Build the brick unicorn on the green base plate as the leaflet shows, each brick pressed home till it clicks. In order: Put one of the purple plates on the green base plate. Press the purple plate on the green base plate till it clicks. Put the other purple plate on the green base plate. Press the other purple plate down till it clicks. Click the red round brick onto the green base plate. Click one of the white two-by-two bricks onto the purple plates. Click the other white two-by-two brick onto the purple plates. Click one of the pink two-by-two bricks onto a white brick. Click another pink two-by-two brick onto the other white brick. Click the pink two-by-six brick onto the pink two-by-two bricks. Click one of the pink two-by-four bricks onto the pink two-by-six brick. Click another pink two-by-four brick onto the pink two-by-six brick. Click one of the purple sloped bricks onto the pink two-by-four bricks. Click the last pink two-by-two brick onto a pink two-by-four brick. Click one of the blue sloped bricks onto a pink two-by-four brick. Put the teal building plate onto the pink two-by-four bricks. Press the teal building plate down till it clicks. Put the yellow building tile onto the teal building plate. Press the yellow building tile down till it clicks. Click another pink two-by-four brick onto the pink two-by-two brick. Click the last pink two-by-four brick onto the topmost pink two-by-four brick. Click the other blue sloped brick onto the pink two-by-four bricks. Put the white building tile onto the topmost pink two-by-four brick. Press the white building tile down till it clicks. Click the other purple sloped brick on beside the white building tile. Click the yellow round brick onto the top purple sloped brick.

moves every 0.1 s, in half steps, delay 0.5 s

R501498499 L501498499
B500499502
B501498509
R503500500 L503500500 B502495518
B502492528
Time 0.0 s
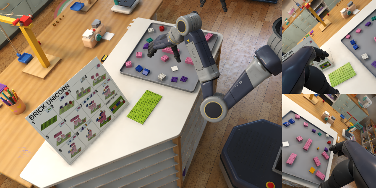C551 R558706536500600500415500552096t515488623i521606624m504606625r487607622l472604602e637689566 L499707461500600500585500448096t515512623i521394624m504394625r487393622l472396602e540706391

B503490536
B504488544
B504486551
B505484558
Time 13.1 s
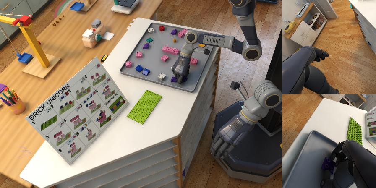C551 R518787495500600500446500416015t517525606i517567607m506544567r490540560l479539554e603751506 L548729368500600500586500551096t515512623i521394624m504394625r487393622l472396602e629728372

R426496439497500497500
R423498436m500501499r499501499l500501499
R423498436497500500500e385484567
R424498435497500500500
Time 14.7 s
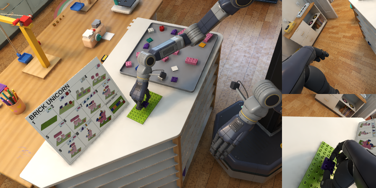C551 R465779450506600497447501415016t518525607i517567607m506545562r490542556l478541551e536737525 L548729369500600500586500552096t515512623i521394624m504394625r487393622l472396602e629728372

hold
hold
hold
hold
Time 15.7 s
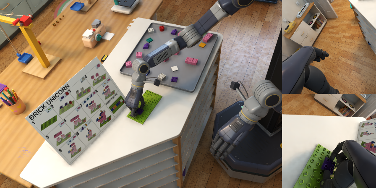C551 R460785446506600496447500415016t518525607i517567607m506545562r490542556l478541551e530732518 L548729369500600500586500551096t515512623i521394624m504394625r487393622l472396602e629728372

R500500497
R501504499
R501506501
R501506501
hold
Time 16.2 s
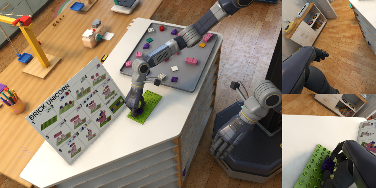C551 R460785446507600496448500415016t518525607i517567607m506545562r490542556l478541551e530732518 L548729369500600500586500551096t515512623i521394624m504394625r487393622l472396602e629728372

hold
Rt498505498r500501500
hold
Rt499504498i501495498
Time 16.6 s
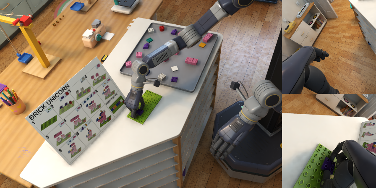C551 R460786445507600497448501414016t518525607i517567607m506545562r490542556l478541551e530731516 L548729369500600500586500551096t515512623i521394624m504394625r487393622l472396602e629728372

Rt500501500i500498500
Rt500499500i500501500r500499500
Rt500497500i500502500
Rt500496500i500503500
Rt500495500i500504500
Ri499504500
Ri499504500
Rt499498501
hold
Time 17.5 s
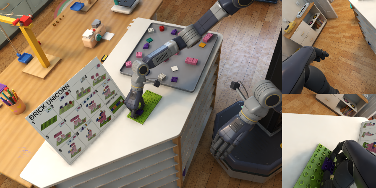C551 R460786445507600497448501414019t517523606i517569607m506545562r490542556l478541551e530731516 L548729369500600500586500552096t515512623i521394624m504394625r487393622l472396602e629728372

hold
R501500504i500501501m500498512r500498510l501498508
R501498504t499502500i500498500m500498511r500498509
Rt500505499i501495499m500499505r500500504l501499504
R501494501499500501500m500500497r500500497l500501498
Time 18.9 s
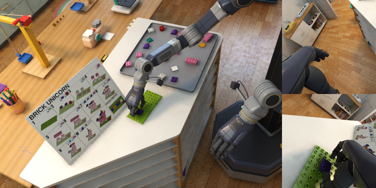C551 R459782445497600495447495415023t516521606i517573607m506543574r490540565l479540558e532734521 L548729369500600500586500551096t515512623i521394624m504394625r487393622l472396602e629728372

Rt500500501
Rt500495499i501497499m500500499r500500499
Rt500496500i500497500m500501500r500500501
Rt500503500r500500501
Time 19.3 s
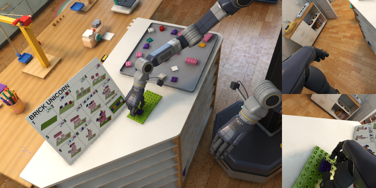C551 R459782445497600496447495415016t517525606i517568608m506543574r490540566l478539559e532734520 L548729368500600500586500551096t515512623i521394624m504394625r487393622l472396602e629728372

Rt500504500m500500501
hold
Rt500501499i500497499m500500499r500500499
Rt500501500i500500501m500500499
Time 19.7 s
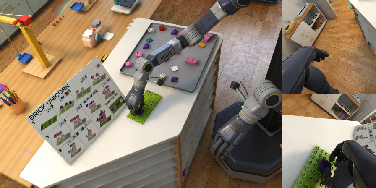C551 R459782445497600496447495415008t517530607i518563607m506543574r490540566l478539559e532734521 L548729369500600500586500551096t515512623i521394624m504394625r487393622l472396602e629728372

Rt500501500i500499500
Ri500501500m500500501
hold
R501500501t500503500i500496500
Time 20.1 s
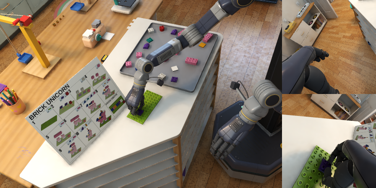C551 R459782445497600496447495415004t518532606i518560608m506543574r490540566l478539559e532734521 L548729369500600500586500551096t515512623i521394624m504394625r487393622l472396602e629728372

R501502501t500504500
R501506501t500504500i501495500
R503506500i501495500
R501506499t500502500i501495500
R501508501
R503512503t500503501
R503516503
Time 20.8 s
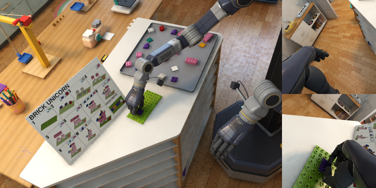C551 R459783445497600496447495415000t518536606i518557608m506543574r490540566l478539559e532734520 L548729369500600500586500551096t515512623i521394624m504394625r487393622l472396602e629728372

R504522501t500503501
R504524501t500499500
R503526503t500501499i500497498m500500499r500500499
R503526503t501504498i501495497m500500497r500500497l501500497
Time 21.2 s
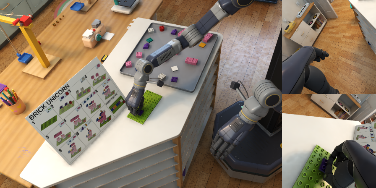C551 R459784445497600495447494415000t518539606i519552608m506543574r490540566l478539559e532734520 L548729369500600500586500551096t515512623i521394624m504394625r487393622l472396602e629728372

Ri501494498
Rm500500497r500500497
Ri500495499m500500497r500500497l500500498
R507522504m500500497l500500498
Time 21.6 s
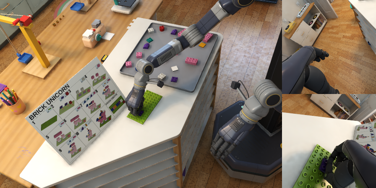C551 R459785445496600495447494416000t518541605i520552607m506543574r490540566l478539559e533734520 L548729369500600500586500552096t515512623i521394624m504394625r487393622l472396602e629728372

R506516506m500500497r500500497l500501498
R506508506
R504502504m500500497r500501497l500501498
R504494504m500500497l500501498
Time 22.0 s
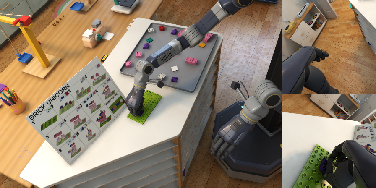C551 R459785445496600495447493416000t518540604i520550606m506544571r490540563l479540556e532734519 L548729369500600500586500551096t515512623i521394624m504394625r487393622l472396602e629728372

R504474504m500500497l500501498
R507456507r500501499
R523452525500496500500t501499501i500502499m500500501r500500501l501499501
R542462546501492499500t499488502i498514501m500500505r500499506l501498503
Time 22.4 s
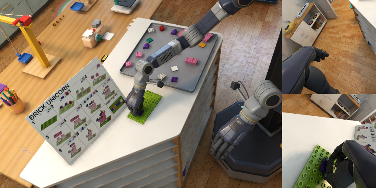C551 R459785445497600495447494415000t517541604i519551607m506544567r490540559l479540554e533734519 L548729368500600500586500552096t515512623i521394624m504394625r487393622l472396602e629728372

R559476566501490499500t499482501i498519500m500500509r500499505l501498506
R570490577501490499500t499483500i498516500l500499505e559536552
R575496581503490497500t500490501i499511500m500500505r500500502e566536547
R576498582503488497500t500496500r500500502l500500502e571534536
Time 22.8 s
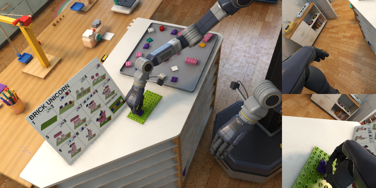C551 R460780445497600495447495415000t517540605i519550607m507544564r490541557l478542552e533734521 L548729369500600500586500551096t515512623i521394624m504394625r487393622l472396602e629728372

R578500581503488497500r500500502l500500502e577534524
R576500580503488497500r500500502
R575500581504488499500
R573500580504488499500
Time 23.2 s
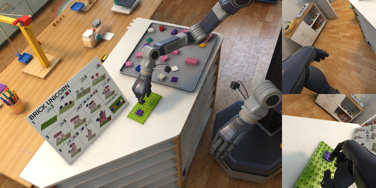C551 R469775456497600496452495413013t517527607i517566608m507543571r491540562l479539556e542741531 L548729369500600500586500551096t515512623i521394624m504394625r487393622l472396602e629728372

R567500571503488497500
R559502563503490497500
R546502550503492497500
R534500536
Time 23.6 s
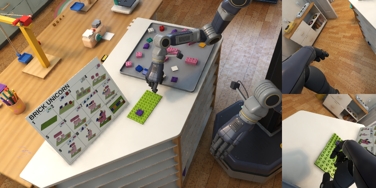C551 R487774476499600497460497409023t517520606i517574608m507543574r491540565l479539560e560749537 L548729369500600500586500551096t515512623i521394624m504394625r487393622l472396602e629728372

R520500520501496499500
hold
hold
hold
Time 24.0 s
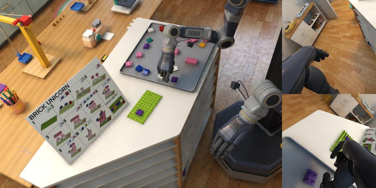C551 R502774491499600499467499406023t517520606i517574608m507543574r491540565l479539560e576753532 L548729369500600500586500551096t515512623i521394624m504394625r487393622l472396602e629728372

R501516501
R501532501
R500544503
R501548501
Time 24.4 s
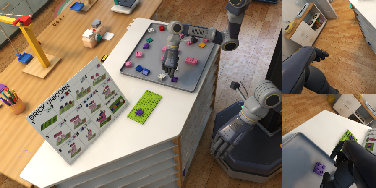C551 R506774496499600500469499405023t517520606i517574608m507543574r491540565l479539560e580754529 L548729369500600500586500552096t515512623i521394624m504394625r487393622l472396602e629728372

R501544501
R501534501
R501518501
hold
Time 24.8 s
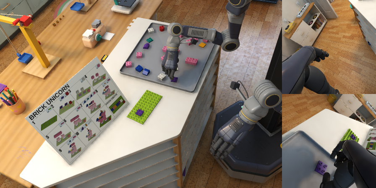C551 R506778496500600500469500405023t517520606i517574608m507543574r491540565l479539560e581754528 L548729369500600500586500551096t515512623i521394624m504394625r487393622l472396602e629728372

hold
Rt500504500i500496500
Rt500505500
R501502501i500495500
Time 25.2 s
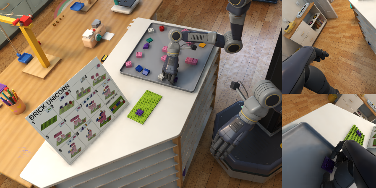C551 R506787497500600500469500405023t517520606i517574608m507543574r491540565l479539560e584754525 L548729369500600500586500551096t515512623i521394624m504394625r487393622l472396602e629728372

Ri500496501
Rt500502500i500496501
Rt500498500i500499500
Rt500501499i500498499m500500498r499501499l500500498
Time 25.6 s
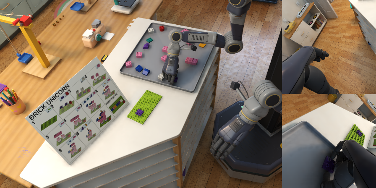C551 R506787496500600500469499405020t517522606i517572607m507543574r491540565l479539560e584754525 L548729368500600500586500551096t515512623i521394624m504394625r487393622l472396602e629728372

Rt501504498i501496498m500500497r500500497
Rm500500497r500500497l501500497
Rt501506499i501494499m500500497r500500497
Rm500500497r500500497l501501498
Rm500500497r500500497l501500498
Rm500500497r500500497l500500498
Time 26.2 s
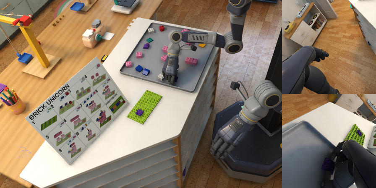C551 R506788496500600500469500405016t517524606i517568607m507543573r490540565l479539559e584754525 L548729368500600500586500551096t515512623i521394624m504394625r487393622l472396602e629728372

R503500500
R503490500m500500497r500501497l500500498
R500476500
R493460493500502500500
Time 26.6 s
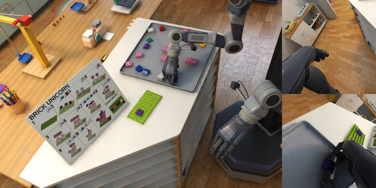C551 R506788497500600500469500405015t517525606i517568607m507544569r490540561l479540556e584754525 L548729369500600500586500551096t515512623i521394624m504394625r487393622l472396602e629728372

R483456483499506499500m500501498r499501499l500501499
R463470464499510496500e448488547
R444484446499512496500e429482553
R434496433499512499500t500505498m500501499r500502499l500501499
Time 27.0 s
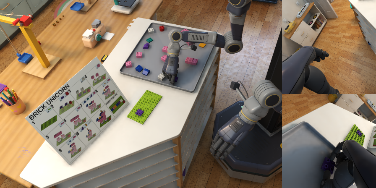C551 R506786496500600500469500405015t517525607i517567608m507544565r491541558l479540553e584754525 L548729369500600500586500551096t515512623i521394624m504394625r487393622l472396602e629728372

R430498429497512497500
R430498429497514497500
R430498429496514499500
R431500430497514500500
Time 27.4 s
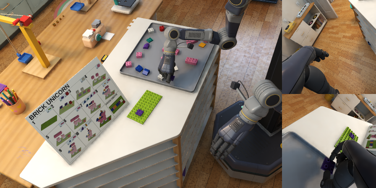C551 R500779490502600500464500407016t517525607i517567608m507545563r490541557l478541552e577753531 L548729369500600500586500552096t515512623i521394624m504394625r487393622l472396602e629728372

R434500433497514500500
R441506440497512500500
R451514453497510500500
R473524474497506500500
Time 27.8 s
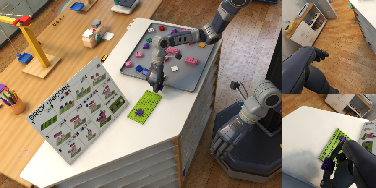C551 R486779477505600499457501410016t517525607i517567608m507545562r490543556l478541551e558748537 L548729369500600500586500551096t515512623i521394624m504394625r487393622l472396602e629728372

R493530493
R500522503499502501500
hold
hold
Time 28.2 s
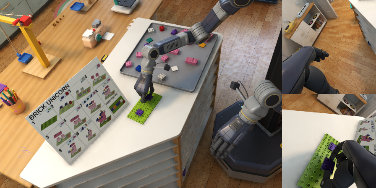C551 R472779462506600497449500414016t517525607i517567608m507545562r490543556l478541551e542741532 L548729369500600500586500552096t515512623i521394624m504394625r487393622l472396602e629728372

hold
R501500501501498501500
R501502501504496501500
R501504501
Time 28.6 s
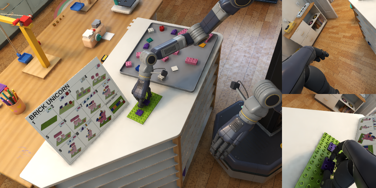C551 R468784459506600495446499416016t517525607i517567608m507545562r490543556l478541551e540740529 L548729369500600500586500551096t515512623i521394624m504394625r487393622l472396602e629728372

R501504501
R503506500
R503506500
hold
hold
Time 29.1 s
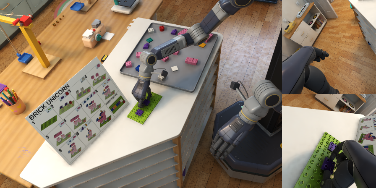C551 R468785459506600497447500415016t517525607i517567608m507545562r490543556l478541551e540739528 L548729369500600500586500551096t515512623i521394624m504394625r487393622l472396602e629728372

Rt500503499i501497499
Rt500500501i500499500
Rt500498500i500501500
Rt500497501i500503500
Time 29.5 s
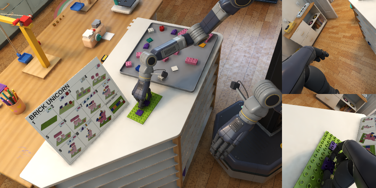C551 R468786459505600497448501415016t517525607i517567608m507545562r490543556l478541551e540739528 L548729369500600500586500551096t515512623i521394624m504394625r487393622l472396602e629728372

Rt499495500i499504500
Ri499504500
Rt499496500
Rt500497500i500503500
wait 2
R501500501t501499501
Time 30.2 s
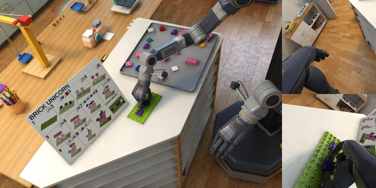C551 R468786459506600497448501415021t517522606i517571608m507545562r490543556l478541551e540739528 L548729369500600500586500552096t515512623i521394624m504394625r487393622l472396602e629728372

Rt500499500i500499500m500498512r500497510l501498508
R501498501t500503500i500497500m500498510r500497509l501498507e494496506
R503496503t500505499i500494498m500500504r500499503l501499503
R501488501499500504500i500495499m500500497r500500497l500500498
R501478501497502514500t500499501i499503501m500500503r500500502l500500502
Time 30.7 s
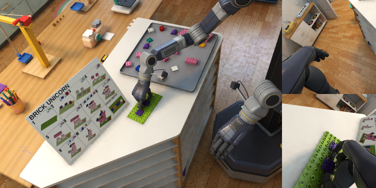C551 R468786459505600497448501415025t516519606i517574607m507545562r490543556l478541551e540739528 L548729369500600500586500551096t515512623i521394624m504394625r487393622l472396602e629728372

R503478503496502516500t500497501r500499503l500500502
R503488503497500509500i499504501r500500502
Rr500500502l500500501
hold
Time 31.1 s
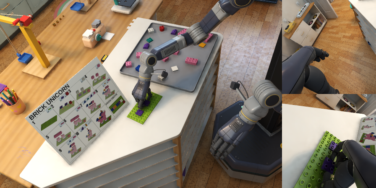C551 R468786459505600497448501415019t516523606i517569606m507544571r490540563l479539557e539739529 L548729369500600500586500551096t515512623i521394624m504394625r487393622l472396602e629728372

Rt501508500i501492500
Rt501512500i501488500
hold
Rt501506500i501495500
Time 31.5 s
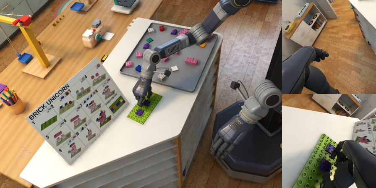C551 R468782459497600495447495415023t516521606i516573608m507543574r490540564l479539558e543741531 L548729369500600500586500551096t515512623i521394624m504394625r487393622l472396602e629728372

Rt499495499i500499499
Rt500497498i501496498m500500497r500501498l501500498
Rt500499500i500499500m499500500r500501500l501500500
Rt501502501l500500501
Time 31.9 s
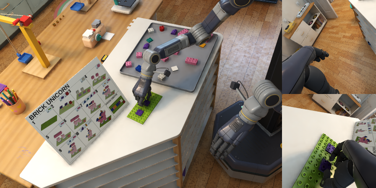C551 R468783459497600495447495415010t517529607i518564608m507544574r490540566l478539559e543741531 L548729369500600500586500551096t515512623i521394624m504394625r487393622l472396602e629728372

Rt500504501r500500501
Rt500501500i500499500
Rt500503498i500496498m500500498r500500498l500500499
Rt500501500i500499500m501500500r500499500l501500500
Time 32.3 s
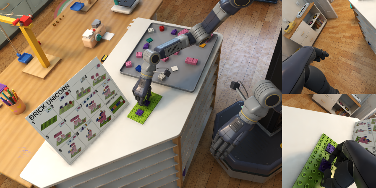C551 R468783459497600495447495415008t517529605i518560607m507544573r490540565l479539558e543741531 L548729369500600500586500551096t515512623i521394624m504394625r487393622l472396602e629728372

Ri500501501m500500501
Rt500500501r500500501l500500501
hold
Rt500505500i501495500
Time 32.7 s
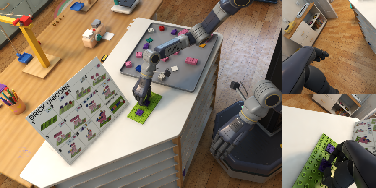C551 R468783459497600495447495415005t518532606i518560607m506543574r490541566l479539560e543741531 L548729369500600500586500551096t515512623i521394624m504394625r487393622l472396602e629728372

R503502500
R503506500i500495500
R501508501t500502500i500495500
R501506501
R501510501t500502500i500497500
R501516501t500503500
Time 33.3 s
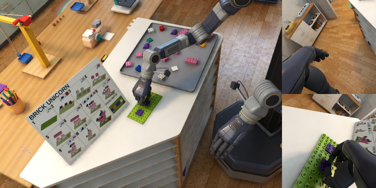C551 R468783459497600495447495415002t518534607i519559608m506543574r490540566l479539560e543741531 L548729369500600500586500551096t515512623i521394624m504394625r487393622l472396602e629728372

R503520503t500503500
R504522501t500503501
R504524501t500499500i500498499
R504526501t501501499i501496498m500500498r500500498l500500498
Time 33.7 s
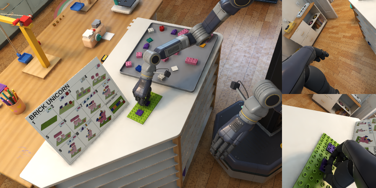C551 R468784459497600495447494415000t518538606i519553608m506543574r490540566l479539560e543741530 L548729369500600500586500551096t515512623i521394624m504394625r487393622l472396602e629728372

Rt501504498i501494497m500500497r500500497l501500497
Rm500500497r500500497
R506522503m500500497r500500497l501501497
Rm500500497r500500497
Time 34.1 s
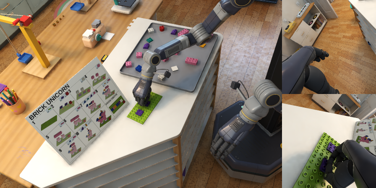C551 R468785459497600495447494415000t518541605i519552608m506543574r490540566l479539560e543742530 L548729369500600500586500552096t515512623i521394624m504394625r487393622l472396602e629728372

R506518503m500500497r500500497l500500498
R506510503m500500497r500500497l500500498
R506504503
R506498503m500500497r500501497l500501498
